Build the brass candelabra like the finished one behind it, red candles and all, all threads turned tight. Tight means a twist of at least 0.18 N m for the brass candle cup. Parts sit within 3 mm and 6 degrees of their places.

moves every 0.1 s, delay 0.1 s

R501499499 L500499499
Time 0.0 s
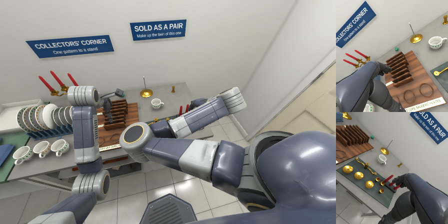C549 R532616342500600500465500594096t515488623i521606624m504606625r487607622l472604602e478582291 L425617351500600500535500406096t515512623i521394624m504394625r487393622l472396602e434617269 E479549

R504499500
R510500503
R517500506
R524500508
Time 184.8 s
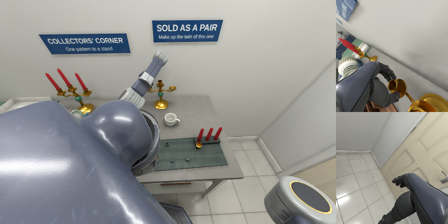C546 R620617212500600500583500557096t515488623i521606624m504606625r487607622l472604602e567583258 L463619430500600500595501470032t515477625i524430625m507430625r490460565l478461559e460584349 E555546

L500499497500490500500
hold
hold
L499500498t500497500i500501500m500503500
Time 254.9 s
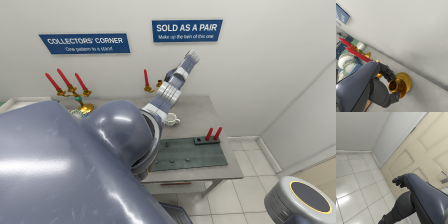C546 R620617212500600500583500556096t515488623i521606624m504606625r487607622l472604602e567583258 L506619431500600500592500461032t515477624i524429626m507430625r490460566l479460559e497579350 E555546

Lt500495500i500507500m500505500
L501500497
Lt500495500i500507500m500505500
Lt500501500i500502500m500506500
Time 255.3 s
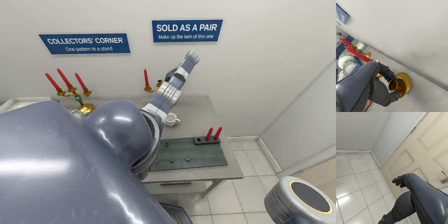C546 R620617212500600500583500557096t515488623i521606624m504606625r487607622l472604602e567583258 L507619431500600500592500461025t515474625i524434626m507434626r490460566l479460559e497579350 E555546

Lt500497499i499504499m500502499
Lt501492498i499506498m499503498r500500499l500500499
L500500498500503500500t501487497i499508498m499504498r500500497l500500497
L500499498500514500500t501489497i499507498l501500497e484518498
L500499498500525500500t501490498r500500497
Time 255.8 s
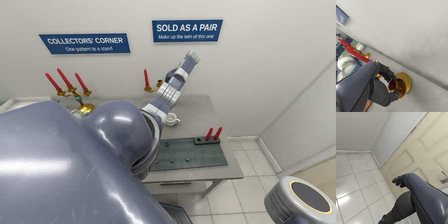C546 R620617212500600500583500557096t515488623i521606624m504606625r487607622l472604602e567583258 L507619431500600500590500457022t515472624i524435626m506435625r490460564l478460557e496580350 E555546

L499499497500531500500t500493498i499506498m500503498r500500497l501499498
L499499498500537500500m500503499l500500498
L500499498500546500500t499492498i499507498r500500497l500500498
L500499498500552500500t499491498r500500497l500500498
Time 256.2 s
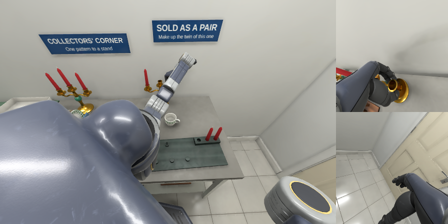C546 R620617212500600500583500557096t515488623i521606624m504606625r487607622l472604602e567583258 L507619431499600500557500418022t516472624i524435626m506435625r490460561l479460555e484593347 E555546

L500499498500554500500t500490498i499508498m500505498l500499498e468516490
L500499498499555500500r500499498l500499498
L500499498499555500500l500499498
L500499498500554499500r499499498
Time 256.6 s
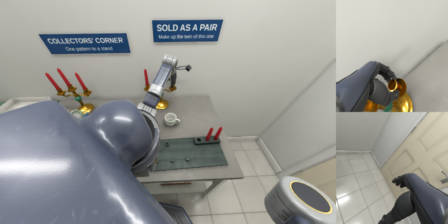C546 R620617212500600500583500557096t515488623i521606624m504606625r487607622l472604602e567583258 L507619431499600500479499402022t515471624i524434626m506435625r491460558l479459552e471601343 E555546

L500499497500553499500r499499499l500499499
L500499497500547499500
L500499498499539499500
L500499498499534500500r500498499
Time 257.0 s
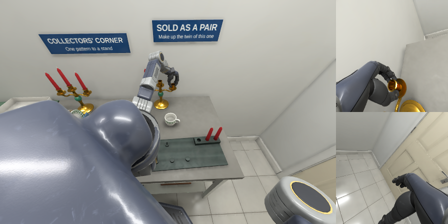C546 R620617212500600500582500557096t515488623i521606624m504606625r487607622l472604602e567583258 L507619431499600501419500441022t515472624i524435626m506435625r490459557l478458551e467594346 E555546

L500499497500530500500
L501498497500518500500t500491498i498507498m501504499
Lt501490497
Lt501489497m500505498
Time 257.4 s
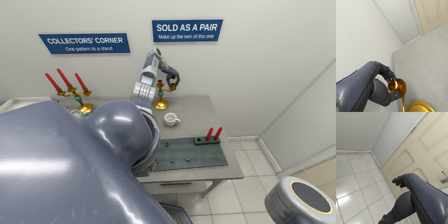C546 R620617212500600500583500557096t515488623i521606624m504606625r487607622l472604602e567583258 L507619431499600500404499472022t514472624i524436625m506435625r490457556l478458551e471580352 E555546

hold
Lt501492498i499505499m500503499
L500498497500499500500t500498500i500501500m501501500
L499499497500495500500t500501500i500499500m501499500
L499499498500484500500t500502500i500498500m500497500
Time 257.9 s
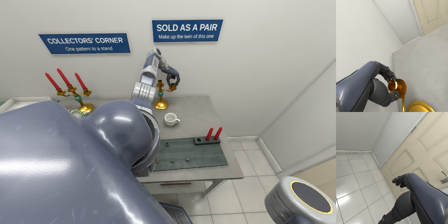C546 R620617212500600500583500556096t515488623i521606624m504606625r487607622l472604602e567583258 L507619431500600500404500471023t513473624i524435626m506435625r490457556l478458551e471580352 E555546

L499499498500473500500t501503500i500496500m500496500
L500499497500467500500t501503500i500496500e488532485
L500499498501460500500m500498500
L500499499501454500500
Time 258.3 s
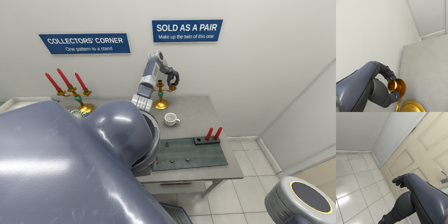C546 R620617212500600500583500557096t515488623i521606624m504606625r487607622l472604602e567583258 L507619431499600500424499435031t514476624i524431626m506430625r490457556l478458551e467592347 E555546

L500499499500449500500i500499500r500500501l500500501
L501498499500447500500r500502504l501502503
L501498498500446500500t501500500r500501503l500501503
L501498498500446500500r500502506l501502505
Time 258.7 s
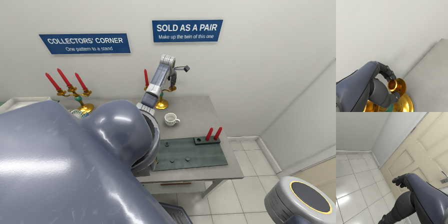C546 R620617212500600500583500556096t515488623i521606624m504606625r487607622l472604602e567583258 L507619431500600500490500400032t514477624i524430626m506430625r490458558l478459553e469601343 E555546

L500498499501445500500l500501503
L500499499501445500500r500501505e536473515
L500499499500453501500r500501503l500500502
L499498499500462501500r500500502
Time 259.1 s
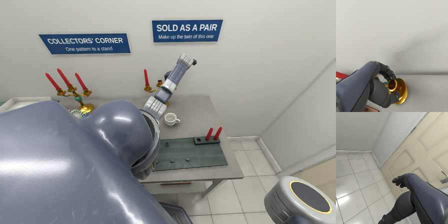C546 R620617212500600500583500557096t515488623i521606624m504606625r487607622l472604602e567583258 L507619431500600501565500424032t515477624i524430626m506430625r490460564l478461556e481595346 E555546

L499498498500467500500r500500502
L500498497500473500500l500500502
L500498497500485500500
hold
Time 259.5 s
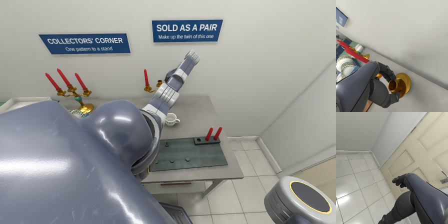C546 R620617212500600500583500557096t515488623i521606624m504606625r487607622l472604602e567583258 L507619431500600500592500460032t515477624i524430626m506430625r490460566l478461559e495581350 E555546

Ll501500501
hold
Lt500495500i500506500m500505500
hold
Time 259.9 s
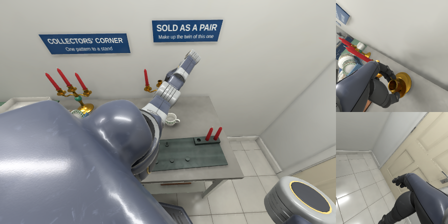C546 R620617212500600500583500556096t515488623i521606624m504606625r487607622l472604602e567583258 L507619431500600500592500461032t515477624i524430626m506430625r490460566l479461560e496579350 E555546

Li500507500m500505500
Lt500501500i500502499m500505500
Lt500497499i499504499m500502499r500500499l500500499
Lt501492498i499505498m500503498r500500497l500500498
Lt501487497i499507498m500504498l500500497
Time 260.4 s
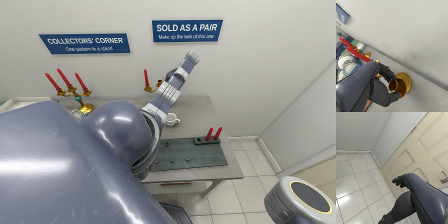C546 R620617212500600500583500557096t515488623i521606624m504606625r487607622l472604602e567583258 L507619431500600500592500461024t515474624i524435626m506435625r490460566l479461559e496579350 E555546

Lr500500497
L500499498500504500500r500500497l501500497
L500499498500515500500r500500497
L499499498500526500500r500500497l501499498
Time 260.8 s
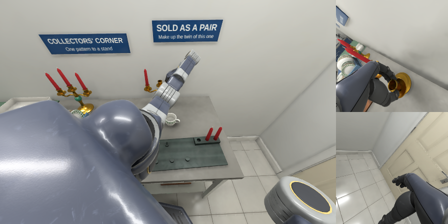C546 R620617212500600500583500557096t515488623i521606624m504606625r487607622l472604602e567583258 L507619431500600500590500456022t515472624i524435625m506435625r490460562l479460556e495580350 E555546

L499499498500531500500r500500497l500500498
L500499498500538500500
L500499498500546500500r500499497l500500498e465527489
L500499498500551500500
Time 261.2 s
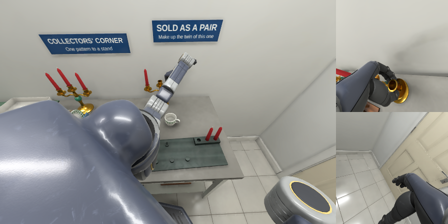C546 R620617212500600500583500557096t515488623i521606624m504606625r487607622l472604602e567583258 L507619431500600500556500417022t515472624i524435625m506435625r490460559l479460554e484594347 E555546

L500499498500552500500
L500499498499552500500r499499499l500499499
L500499498499553500500
L500499497500553499500
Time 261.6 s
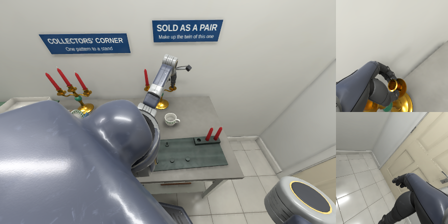C546 R620617212500600500582500557096t515488623i521606624m504606625r487607622l472604602e567583258 L507619431499600500481499402022t515472624i524434626m506434625r490459557l479459552e471601342 E555546

L500499497500552499500t501491498m500506498r500499499l500499499
L501499498500547499500
L501498497499541500500
L501498497499536500500
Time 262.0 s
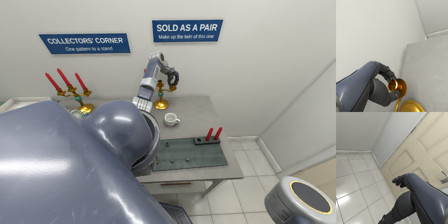C546 R620617212500600500582500557096t515488623i521606624m504606625r487607622l472604602e568583258 L507619431500600501420500440022t515472624i524435625m506435625r490458556l478458551e467594346 E555546

L500499497500522500500
L500498497500508500500
L500498497
hold
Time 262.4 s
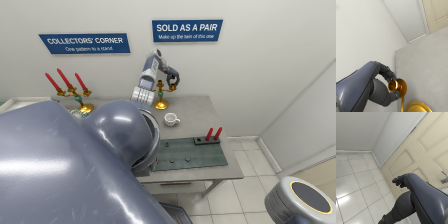C546 R620617212500600500583500557096t515488623i521606624m504606625r487607622l472604602e567583258 L507619431499600500407500464022t515473624i524435625m506435625r490458556l478458551e469584350 E555546

Lt500492498i499505499m500503499r500499500
Lt500497500i500502500m500501500
L500499497500496500500t500501500i500499500m500499500r500501500
L500499497500482500500t500502500i500498500m500498500r500501500
L499499498500468500500t501503500i500496500m500497500e488530486
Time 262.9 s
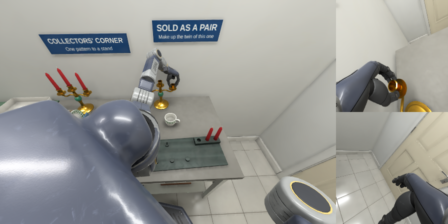C546 R620617212500600500583500556096t515488623i521606624m504606625r487607622l472604602e567583258 L507619431500600500409500458025t515474625i524434626m506434625r490458556l478458551e469585350 E555546

L499499498500459500500t501503500i500496500m500497500
L500499498500453500500
L501499499501450500500
L501498499501448500500
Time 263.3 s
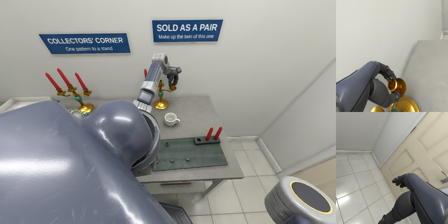C546 R620617212500600500583500556096t515488623i521606624m504606625r487607622l472604602e568583258 L507619431499600500452499412031t515477625i524430626m506431625r490458556l478458551e466598344 E555546

L501498499500448500500m500499500r500500503l501502502
L500499499500448500500r500501503l500501503
L499499499500448500500r500501507l501502506
L499498499500448500500e534475514
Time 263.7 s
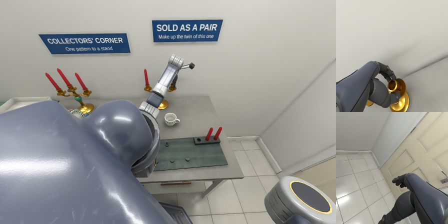C546 R620617212500600500583500557096t515488623i521606624m504606625r487607622l472604602e567583258 L507619431500600500527500404032t515477624i524430626m506430625r490459559l478460553e474600344 E555546

L500498499500451501500l500501502
L500498498500459501500r500500502l500500502
L500499497500466500500r500500502
L499499498500472500500r500500502
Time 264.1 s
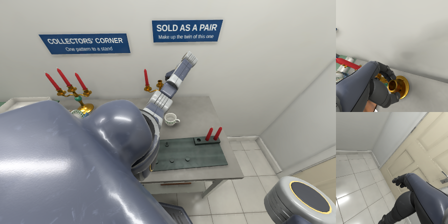C546 R620617212500600500583500557096t515488623i521606624m504606625r487607622l472604602e567583258 L507619431500600500581500442032t515477624i524430626m506430626r490460564l478461557e488589348 E555546

L499498498500483500500r500500502l500500502
hold
hold
Lt500499500i500502500m500501500l501500500
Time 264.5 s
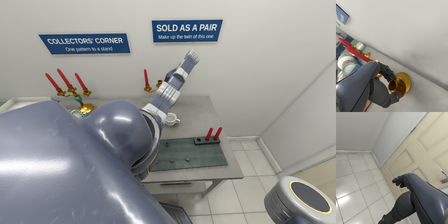C546 R620617212500600500583500557096t515488623i521606624m504606625r487607622l472604602e567583258 L507619431500600500592500460032t515477624i524430626m506430626r490460566l478461560e496579350 E555546

L500499497t500494500i500506500m500505500
L500500497
Li500506500m500506500
Lt499500500i500500499m500506500
